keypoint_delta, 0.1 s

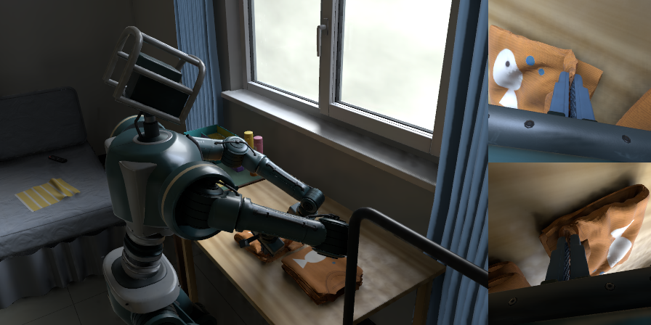R 26 890 1202, -7 85 52, -60 -45 66, 4. L 134 892 1283, -23 89 39, 56 45 -70, 5. Base. Camera 1674, -2 42 91, 100 5 0

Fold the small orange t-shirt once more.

R502503498496497506501500500 L501503498497497506502501499 B500500500
